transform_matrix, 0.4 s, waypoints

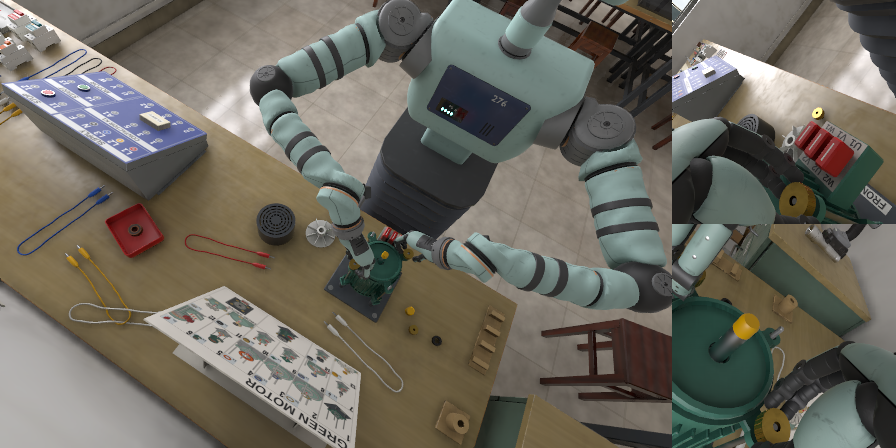R 464 -41 974, 0 -1 -100, 41 91 -1, 24, tips 11 20 104, 20 56 106, 5 57 106. L 369 53 974, 0 2 -100, 16 99 1, 24, tips 13 -20 105, 21 -56 105, 5 -56 105. Base. Camera 748 -42 1659, -44 -12 -89, -52 84 15
right matrix: -0.911 0.413 -0.003 0.464 0.413 0.911 -0.011 -0.041 -0.002 -0.012 -1.000 0.974; gripper: 0.024; thumb: 0.011 0.020 0.104; index: 0.020 0.056 0.106; middle: 0.005 0.057 0.106
left matrix: -0.988 0.157 -0.003 0.369 0.157 0.987 0.015 0.053 0.005 0.015 -1.000 0.974; gripper: 0.024; thumb: 0.013 -0.020 0.105; index: 0.021 -0.056 0.105; middle: 0.005 -0.056 0.105
base: 0.000 0.000 0.000

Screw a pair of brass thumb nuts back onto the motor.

right matrix: -0.894 -0.449 -0.002 0.465 -0.449 0.894 -0.008 -0.041 0.005 -0.006 -1.000 0.975; gripper: 0.026; thumb: 0.012 0.020 0.104; index: 0.020 0.058 0.106; middle: 0.005 0.058 0.106
left matrix: -0.749 -0.662 -0.005 0.368 -0.662 0.749 0.010 0.054 -0.003 0.011 -1.000 0.974; gripper: 0.026; thumb: 0.013 -0.019 0.105; index: 0.021 -0.058 0.105; middle: 0.005 -0.058 0.105
